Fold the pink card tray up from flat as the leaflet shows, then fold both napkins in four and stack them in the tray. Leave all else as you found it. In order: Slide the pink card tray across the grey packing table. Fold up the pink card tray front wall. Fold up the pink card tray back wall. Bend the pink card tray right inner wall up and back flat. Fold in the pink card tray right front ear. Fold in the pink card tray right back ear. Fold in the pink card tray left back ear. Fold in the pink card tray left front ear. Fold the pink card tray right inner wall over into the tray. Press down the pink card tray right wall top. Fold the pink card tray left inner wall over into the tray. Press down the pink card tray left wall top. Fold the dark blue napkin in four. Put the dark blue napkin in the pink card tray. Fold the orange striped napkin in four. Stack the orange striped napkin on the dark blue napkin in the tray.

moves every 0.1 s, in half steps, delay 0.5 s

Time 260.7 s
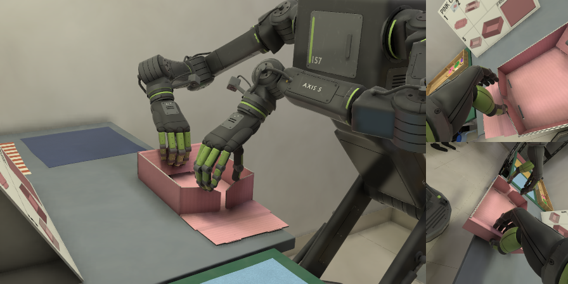C517 R483599527500600500547500412026t515528623i521568625m504570625r487568621l472566610e492563616 L507591474499600500583501556063t515492624i521415625m504413625r488411621l473409609e585547436

Rt501515496i500491498r500498499
Rt501516495m500496499
Rt501517495i500491498m500496499l500499500
R504498496t501518494i500490497m500496499l500498500
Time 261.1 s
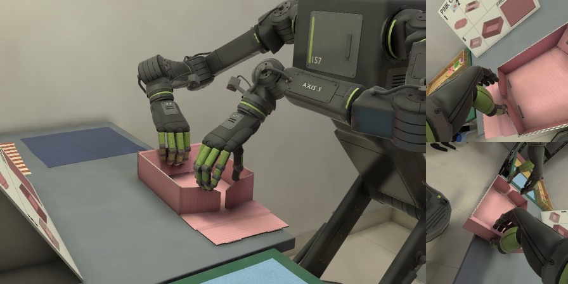C517 R483599527500600500546500411022t515530623i521567626m504568625r487567622l472565610e492563616 L507591475499600500583501556063t515492624i521415625m504413625r488411621l473409609e585547436

Rt501519494m500496499
Rt502520493i499489497m500495499r500499500
Rt502521493l500499500
Rt502523491i499488496
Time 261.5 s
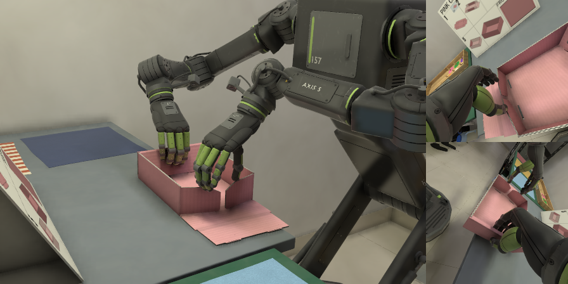C517 R482599527500600500546500411018t515531623i521564625m504565624r487565621l473563610e492563616 L507591475499600500583501556063t515492624i521415625m504413625r488411621l473409609e585547436

Rt502524491r501499500
Rt502525490i500487495m501495498
Rt503526490m501494498r500498500
Rt503526489
Rt503527489i499486495
Rt503528488r500498500
Rt503529487i499485494m500493497
hold
Rt503530487r500497499
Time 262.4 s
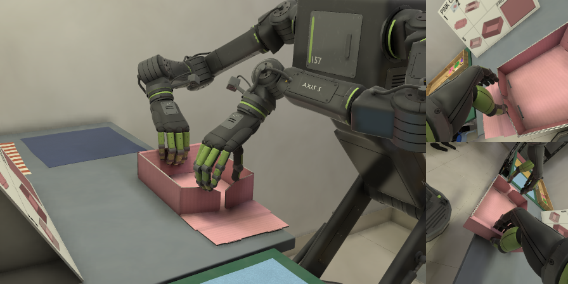C517 R482599527499600500546500411016t515532623i521562625m504563625r488563621l473561609e492563616 L507591475499600500583501556062t515492624i521415625m504413625r488411621l473409609e585547436

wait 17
Ri499485495r501496499
hold
hold
hold
hold
hold
R504498498494500496500
R502498498488500492500
R500498500486500492500
R502498500484500492500
R502496500484502492500t502528487r500495498
R500496500484502492500
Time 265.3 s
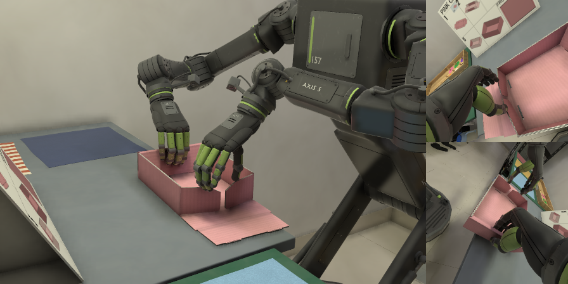C517 R482599527500600500547500412015t515532623i520562625m504563625r488562621l473561609e492563616 L507591475499600500583501556062t515491624i521415625m504413625r488411621l473409609e585547436

R500496500484502492500t502527488i500484494l500498499
R500496500484500492500
R500496502484500492500
R498498502486502492500
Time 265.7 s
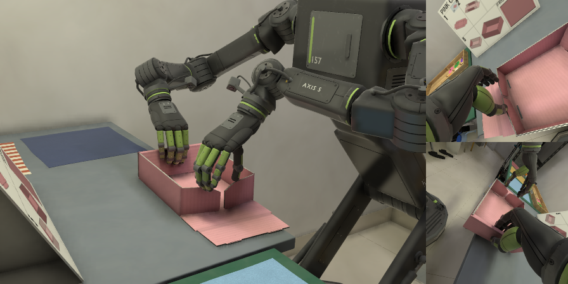C517 R483599527505599490547489412014t515534623i520563625m504563625r488563621l473561610e494565619 L507591475499600500583501556062t515491624i521415625m504413625r488411621l473409609e585547436

R500498500490502494500
Rt502525489
hold
hold
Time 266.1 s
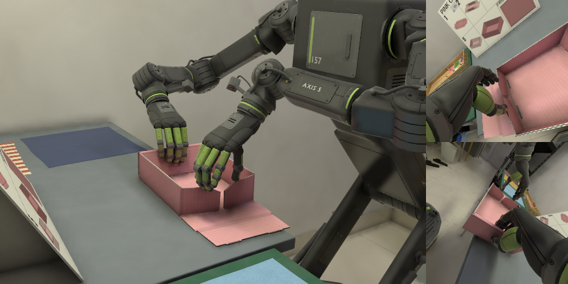C517 R483599527511597480546477414013t515535623i521563625m504564625r487563621l472562609e496567622 L507591475499600500583501556062t515491624i521415625m504413625r488411621l473409609e585547436

hold
hold
hold
R502498498502502502500t501513496i500492498m500497499r501497499l501498500
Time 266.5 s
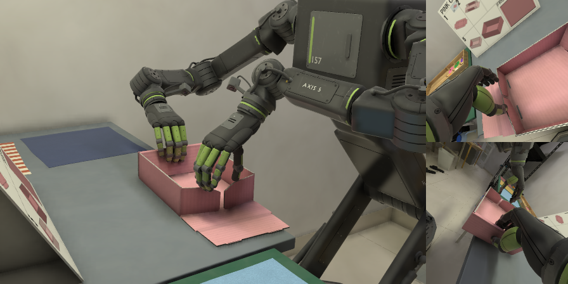C517 R483599527515595473545470416013t515535622i521563625m504564625r487564621l472563609e498568623 L507591475499600500583501556062t515491624i521415625m504413625r488411621l473409609e585547436

R502500496506502504500t499500500i500499500m500499500r500499500l500500499
R504500494506502504500t500498500i500502500m500502500r500502500l500502500
R506502494506500504500t500497500i500504500m500504500r500505500l500504500
R506504494508500504500t500493500i500508500m500508500r500507500l500511500
R506506496510500504500t500492501i500508500m500508500r500507500
R504510498510500506500t500492501i500506499m500507500r500504500l500506500
R504512498510500506500t500496501r500501500
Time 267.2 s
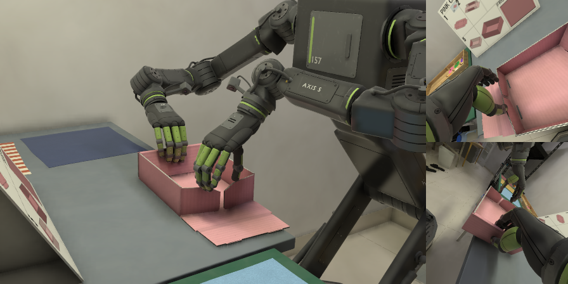C517 R482599527513596476545472415015t515534623i521563626m504564625r488564622l473563609e497568623 L507591475499600500583501556062t515491624i521415625m504413625r488411621l473409609e585547436

R504512498510500506500m500502500
R504514498510500506500t500501500i500499500m500499500
R502514498512500506500m500496500r500499500
R502514498512500506500i500498500
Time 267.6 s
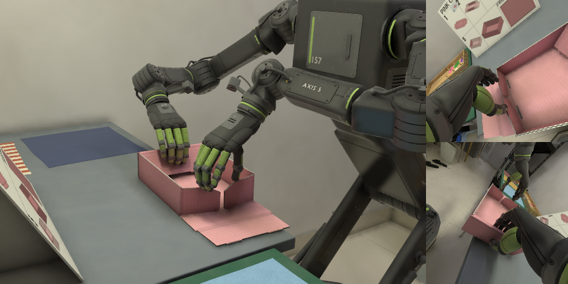C517 R483600526510598481546479414031t515526623i521571626m504572625r488571622l473573609e496567621 L507591475499600500583501556062t515491624i521415625m504413625r488411621l473409609e585547436

R502508498i500498500m500497500
Ri500498500m500498500r500499500
Rm500498500
Rm500498500
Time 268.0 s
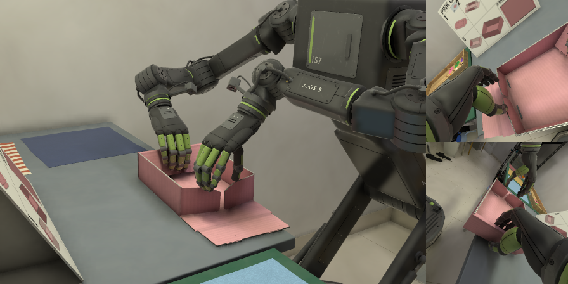C517 R483603526506599488546487412038t515522624i521574625m504576625r488573622l473574609e495567619 L507591474499600500583501556062t515491624i521415625m504413625r488411621l473409609e585547436

Rt500504500i500501500m500499500r500495500l500495500
Rm500501500
Rt500504500r500499500l500495500
Rt500504500r500501500l500495500
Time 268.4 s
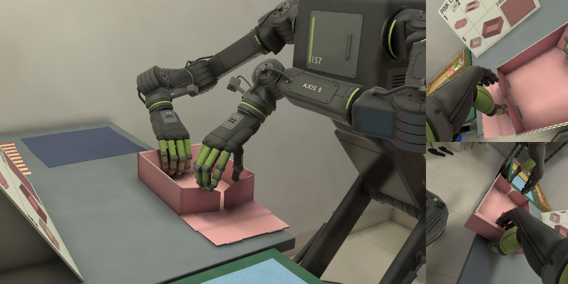C517 R483604526503600494547493412035t515522624i521572625m504572625r488572622l473574609e494566617 L507591474499600500583501556062t515491624i521415625m504413625r488411621l473409609e585547436

Rt501513497i500493499m500496499r500497499l499500500
Rt503528490i499485497m500491498r500495499l500502500
R502500500t505538482i499480494m500488496r501493498l500502500
Rt504534484r501494498
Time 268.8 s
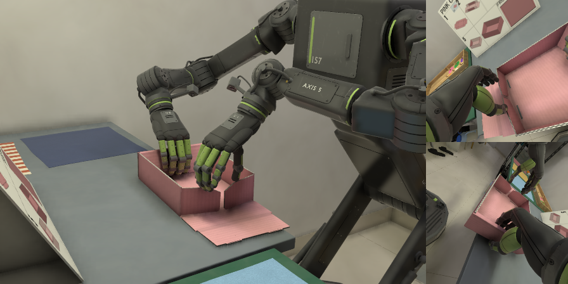C517 R483605526503600494547493412032t515525624i521573625m504572625r487570622l473570609e494566617 L507591474499600500583501556062t515491624i521415625m504413625r488411621l473409609e585547436

Rt504535483i500481494m500489496r500494498l500497500
R502496498m500489497
hold
R502498498
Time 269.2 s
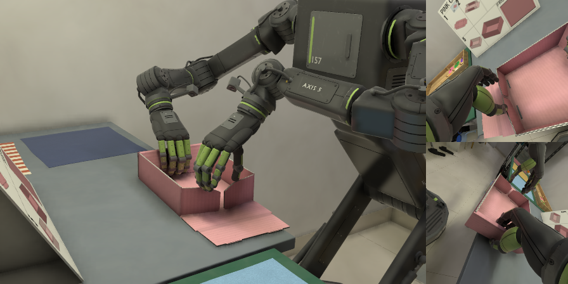C517 R483605526503600494547493412023t515531623i521568625m504569625r487569622l472569609e494566618 L507591475499600500583501556062t515491624i521415625m504413625r488411621l473409609e585548436

hold
hold
hold
Rt504533484i499483494m501490497r501496499l500499500
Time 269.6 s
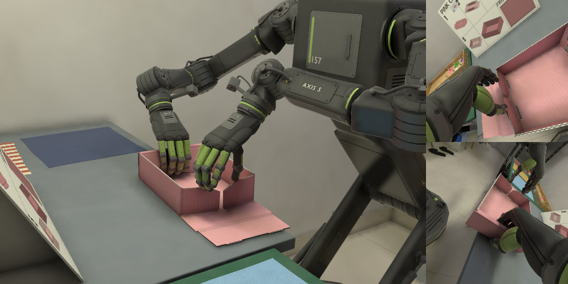C517 R483605526503600494547493412019t515533623i521566624m504567624r487567621l473567609e494566618 L507591475499600500583501556062t515491624i521415625m504413625r488411621l473409609e585547436

R504498498i499482494l500497500
hold
R502496498i499483494m500490497r500496500l500497500
R502496498i499483494m500490497r500498500l500497500
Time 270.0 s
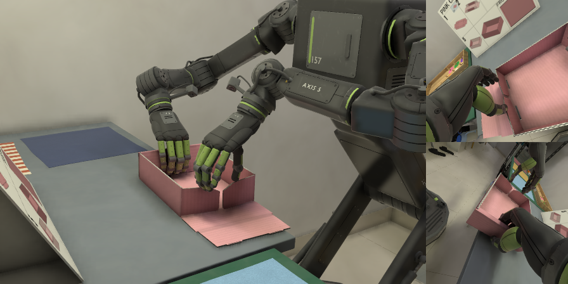C517 R483605527503600494547493412014t515536622i521564624m504565624r487566620l473567609e495566618 L507591475499600500583501556062t515491624i521415625m504413625r488411621l473409609e585547436

Rt503527485r500498500
Rt503528485i498483493r500497499l500497499
R500498500t503530484i498482493m500490496
hold
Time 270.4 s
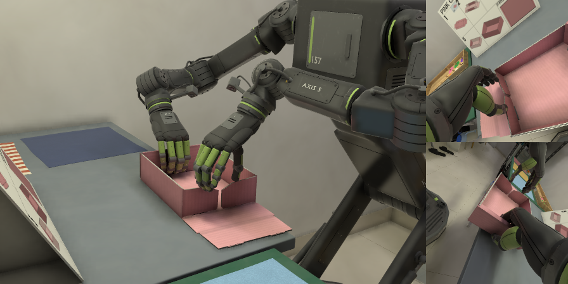C517 R483605527503600494547493412004t516542621i522560623m505561623r488563620l473564609e495566618 L507591475499600500583501556063t515491624i521414625m504413625r488411621l473409609e585547436

hold
R500498502
hold
R500498502
hold
Rt503529484m501490496r500497499l502498500
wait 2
R500500502504500502500
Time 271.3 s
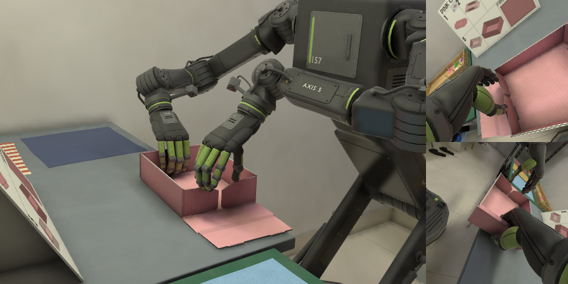C517 R483605527504600494547493412003t516542622i522560624m504560624r488562620l473562609e495566618 L507591474499600500583501556062t515491624i521414625m504413625r488411621l473409609e585547436

R500502500506500504500
R502504500506502506500t502528485i498482492r501496499l500498499
R502504498506502506500
R502506498508500504500
R502508498508500504500
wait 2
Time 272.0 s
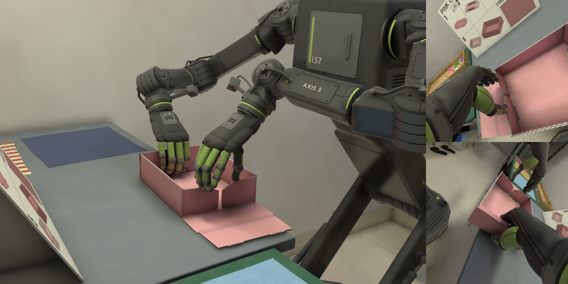C517 R483605527502600496547496412003t516542622i522559624m504560624r488561620l473562609e494566617 L507591474499600500583501556063t515491624i521414625m504413625r488411621l473409609e585547436

R502504500t501523489i499487495m500494498
R502502498t500508497i500496498m500498499r500499500l501500500
R502498498t500499500i500501500m500501500r500501500l500501500e494492498
R502494498t500497500i500503500m500503500r500503500l500504500
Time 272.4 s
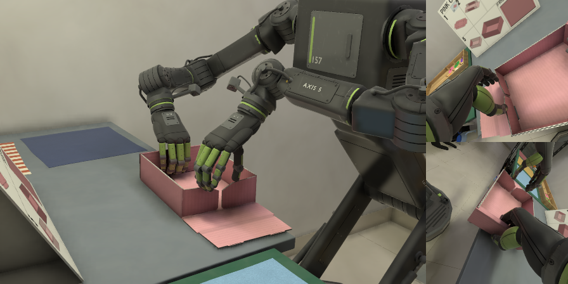C517 R483605526499600501547501412003t516541622i521559624m504560624r488560620l473561609e493566616 L507591475499600500583501556062t515491624i521414625m504413625r488411621l473409609e585547436

R502494498t500497500i500504500m500504500r500505500l499505500
R504494498i500503500m500503500l500504500
Rt500499500i500501500m500501500r500499500
Ri500497500m500499500r500498500
hold
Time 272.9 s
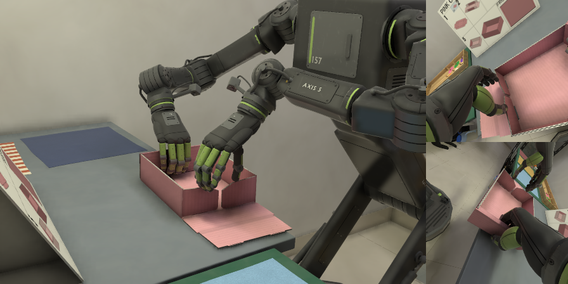C517 R483605526499600501547502412006t516539623i521560624m504560624r488561620l473561609e493565615 L507591475499600500583501556063t515491624i521414625m504413625r488411621l473409609e585548436

hold
R502492500t500491501i500506501m500505501r500505501l500505500
R502488498t500490501i500508501m500506501r499506501l500506500
R502480496498500498500t500491501i500507501r499506501
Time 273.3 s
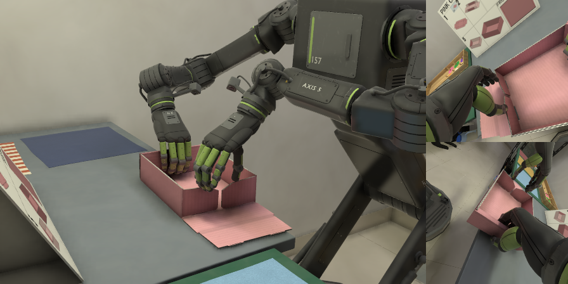C517 R483605526499600501547502412013t515536623i521563624m504564624r488565620l473566609e492564615 L507591475499600500583501556063t515492624i521414625m504413625r488411621l473409609e585548436

R504474496t500495501i500504501m500503501
R502458498
R502444500m500501500
R502438500
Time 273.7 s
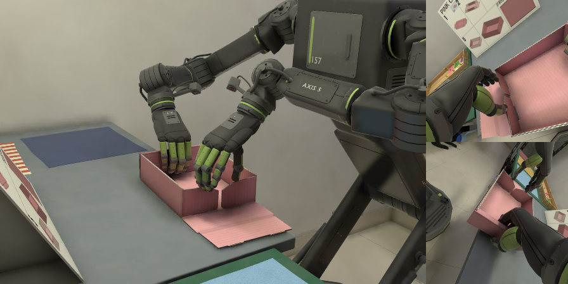C517 R483604526499600501547502412014t515534623i521562624m504564624r488564621l473567609e492564615 L507591475499600500583501556063t515492624i521414625m504413625r488411621l473409609e585548436

R498442504
R487456518506506502500
R473470533514514506500
R467476539516516508500
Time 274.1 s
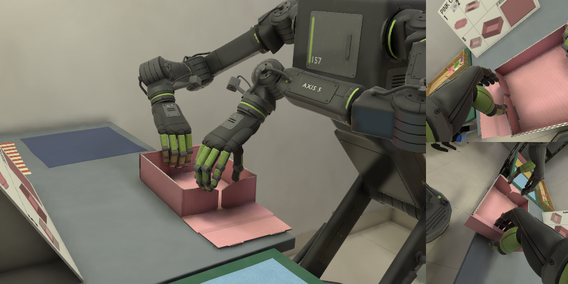C517 R484598525500600500547500412030t515524625i521569625m504570626r487570622l473572609e491563615 L507591475499600500583501556063t515492624i521414625m504413625r488411621l473409609e585548436

R467480539516516508500
R475484531514512506500
R483488523510508504500
R490492512506506502500
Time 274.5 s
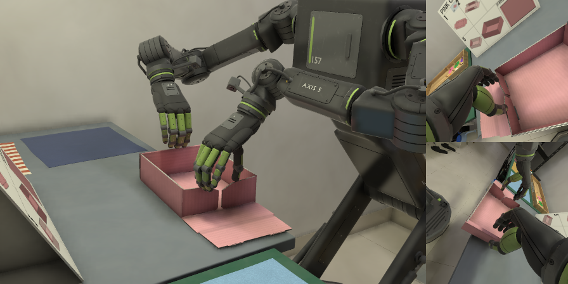C517 R482587527499600502545502411031t515524625i521570625m504570625r487570622l473572609e488558615 L507591474499600500583501556063t515492624i521414625m504413625r488411621l473409609e585547436

hold
hold
hold
Rt504502500i500505500m500501500
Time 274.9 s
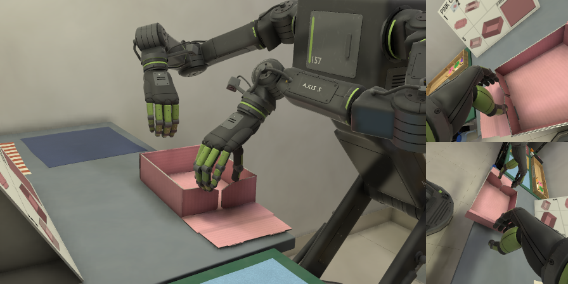C517 R475583535495599514534515407031t515524625i521570625m504570625r487570622l473572609e487553618 L507591475499600500583501556063t515492624i521414625m504413625r488411621l473409609e585547436

Rt528515497i501523500m500513503r500506501l499501501
Rt547535485i503546492m500541502r499525502l496510500
Rt545552468i505561475m500559492r497546496l492528494
Rt519559457i504544477m500564475r496556483l490537486
Rt494547464r497546476l493534482
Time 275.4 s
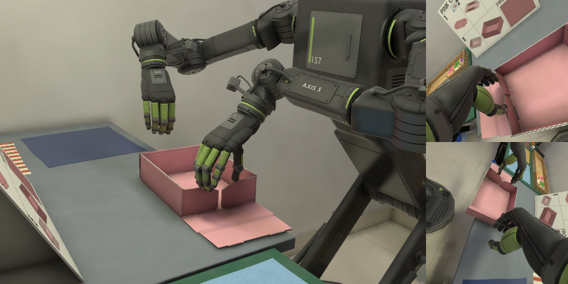C517 R473582537495598517532517407031t515524625i521570625m504570625r487570622l473572609e487552619 L507591475499600500583501556063t515492624i521414625m504413625r488411621l473409609e585547436

Rt487527479i501509491l496521485
Rt491509494i500503496m500503497
Rt495498505i501495505m500475517r500493506l500500499
Rt493488514i502486513m501420517r503446521l502476513
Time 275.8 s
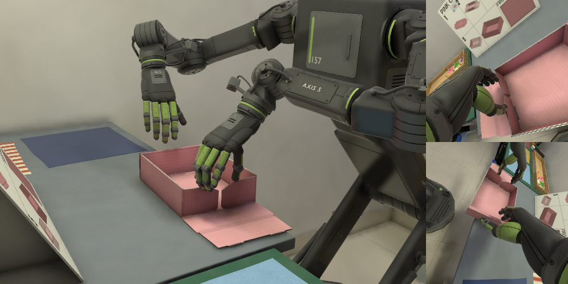C517 R474582537495598517532517407043t569566603i525627611m504622624r485607622l467592606e487552619 L507591475499600500583501556063t515492624i521414625m504413625r488411621l473409609e585547436

Rt485482517i502473519m501395476r506404496l511434507
Rt477483513i501479514m501424440r506412454l515423475
Rt482488505r504454442l512449453
Rt490494502i500493503l507484461
